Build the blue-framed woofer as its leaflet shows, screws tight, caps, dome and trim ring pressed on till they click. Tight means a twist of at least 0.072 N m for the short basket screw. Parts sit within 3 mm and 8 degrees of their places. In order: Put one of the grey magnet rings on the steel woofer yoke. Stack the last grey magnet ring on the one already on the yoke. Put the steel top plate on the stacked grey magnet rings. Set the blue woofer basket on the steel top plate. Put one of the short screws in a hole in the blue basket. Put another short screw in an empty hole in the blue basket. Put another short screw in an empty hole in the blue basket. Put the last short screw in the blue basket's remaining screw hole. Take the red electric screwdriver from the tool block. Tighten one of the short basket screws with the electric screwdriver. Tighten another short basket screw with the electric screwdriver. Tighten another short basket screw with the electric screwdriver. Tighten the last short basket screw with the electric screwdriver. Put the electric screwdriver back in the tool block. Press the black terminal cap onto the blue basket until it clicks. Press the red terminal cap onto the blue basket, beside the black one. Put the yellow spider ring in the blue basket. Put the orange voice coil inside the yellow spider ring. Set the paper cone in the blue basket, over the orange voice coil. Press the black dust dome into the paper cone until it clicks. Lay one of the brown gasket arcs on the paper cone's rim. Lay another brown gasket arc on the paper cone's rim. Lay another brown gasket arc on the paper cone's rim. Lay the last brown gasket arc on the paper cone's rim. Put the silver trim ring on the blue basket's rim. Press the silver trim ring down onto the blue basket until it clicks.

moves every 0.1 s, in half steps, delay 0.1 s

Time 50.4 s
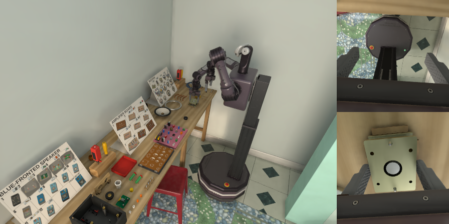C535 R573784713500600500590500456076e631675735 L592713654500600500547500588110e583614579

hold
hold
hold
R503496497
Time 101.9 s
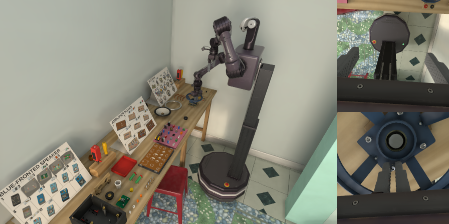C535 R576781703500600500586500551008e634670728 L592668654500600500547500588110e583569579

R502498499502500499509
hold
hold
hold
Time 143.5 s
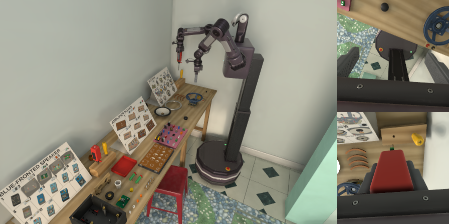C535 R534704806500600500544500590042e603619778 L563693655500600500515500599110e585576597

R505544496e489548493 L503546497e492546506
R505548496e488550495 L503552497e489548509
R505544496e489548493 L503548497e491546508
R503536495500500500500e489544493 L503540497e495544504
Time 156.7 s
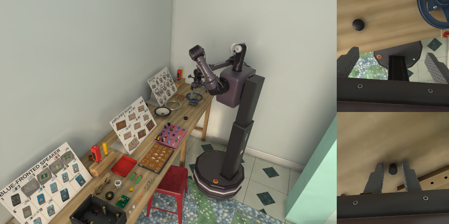C535 R617792780500600500576500565026e670683746 L569738668500600500571500571110e553621608

hold
hold
R500494497
R500486497
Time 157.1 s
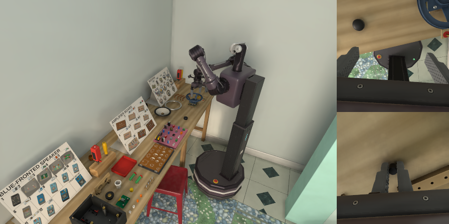C535 R617792780500600500576500565013e670683746 L569738668500600500571500571110e553621608

R497468487500496500500
R490446466500488500500
R484438443500482500500
R479444421500482500500
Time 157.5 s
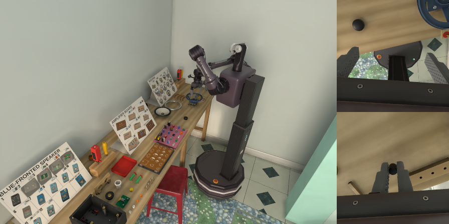C535 R615783776500600500572500569013e673679746 L569738668500600500571500571110e553621608

R476452408500480500500
R475458404500480500500e497474497
R475464401499480498500e487476497
R475466401499478498500
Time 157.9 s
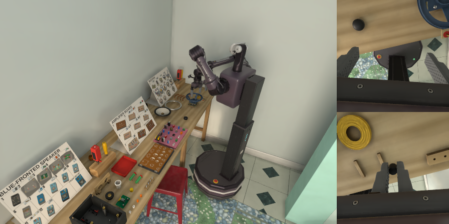C535 R610774756500600501561500579013e677673745 L569738668500600500571500571110e553621608

R475464401500478500500
R477464400500480500500
R477464400499480498500
R475466401497480500500
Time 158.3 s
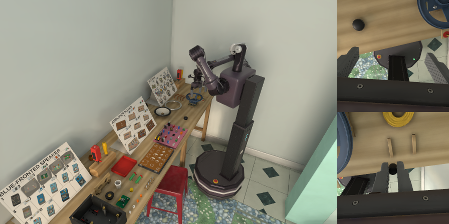C535 R605766734500600501547499588013e673669745 L569738668500600500571500571110e553621608

R474468400498480501500e448474491
R476470398500478500500e438460484
R479490408500480500500e433474482
R483520426500484500500e441502489
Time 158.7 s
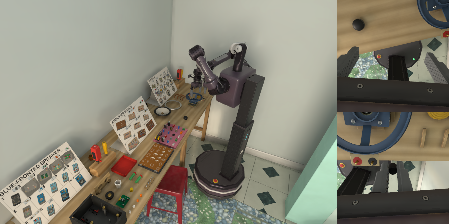C535 R599760713500600501532499595013e662663743 L569738668500600500571500571110e553621608

R489530449498490501500e454516491
hold
R500502497498498501500
hold
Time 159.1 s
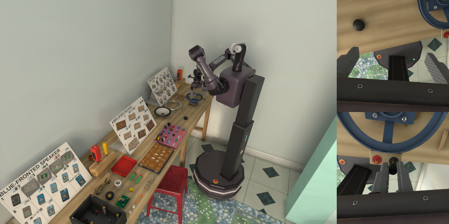C535 R597764704500600500526500597013e653664741 L568738668500600500571500571110e553621608

R502498499500500500500
R502502499
R503512500502500499500
R503516500
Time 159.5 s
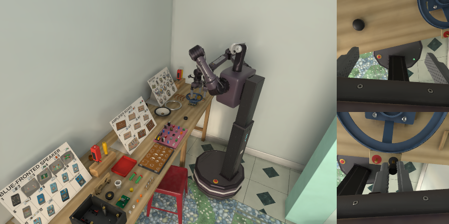C535 R597765704500600500526500597013e653664741 L569738668500600500571500571110e553621608

R502516499
R502514499
R502514499
R502514499
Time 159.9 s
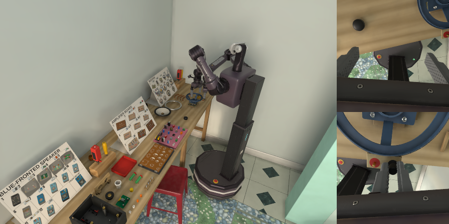C535 R598768705500600500526500597013e652666741 L569738668500600500571500571110e553621608

R502514499
R502510499
hold
hold
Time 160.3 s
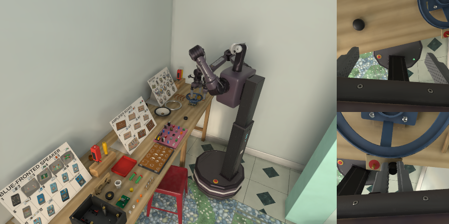C535 R598770704500600500526500597013e652667741 L569738668500600500571500571110e553621608

hold
R500504500500500500510
R500500500500500500509
R502500499
R502498499 L500498497500496500500
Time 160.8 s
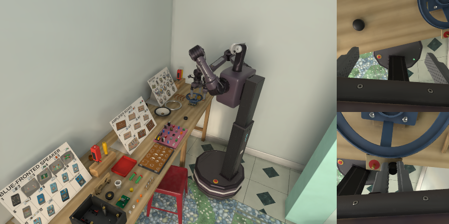C535 R598770704501600500526500597013e652667741 L569738668500600500571500571110e553621608

R502488499 L492500491500474500500
R501476502500502500500 L485504482500452500500e462524485
R491464518500514500500 L481506477500442500500e452534480
R478460539500526500500 L479506478500440500500e451538478
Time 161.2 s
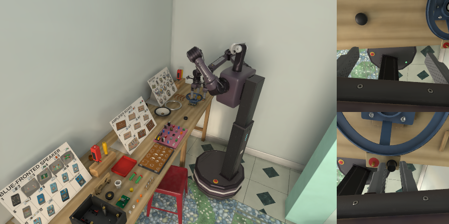C535 R598767705501600500528500596022e653666741 L566739666500600500551500586110e549623606

R468472558500532500500 L479504478500440500500e457536479
R465490571500534500500 L481504480500440500500e457538479
R465502573500534500500 L482506481500442500500e455546480
R463508575502534499500 L481506480500440500500e461546478
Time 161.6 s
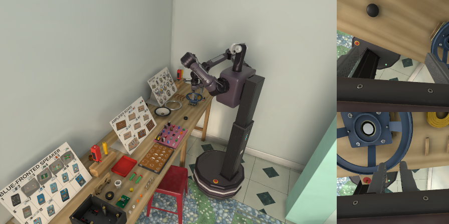C535 R590762719500600500550500586022e654664741 L561740661500600500507500600110e539631600

R465510573503534500500 L481506480498440501500e475530479
R465510573501534502500 L482504478498442501500e485518482
R465510573501534502500 L483502480501442502500e485518479
R465510573501534502500 L482504481501440502500e477534478
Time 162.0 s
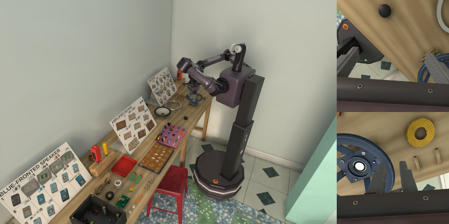C535 R581764736501600500571500570022e651667741 L557741657500600500462500593110e533639595

R463512575501534502500 L481506480500440500500e478536479
R463514575500534500500 L481506480500440500500
R465518573500534500500 L481504480500440500500
R468526568501532502500 L482504481500446500500
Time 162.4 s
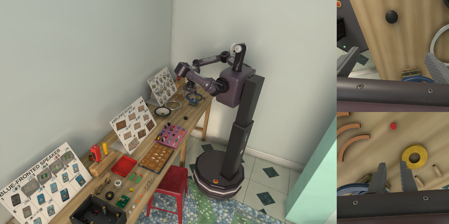C535 R573768753501600499587500549022e642671738 L552743653500600500424500565110e529645589

R477542550501528502500 L490502488500468500500
R486552533501522502500
R496536517503512500500 L504498499498498501500
hold
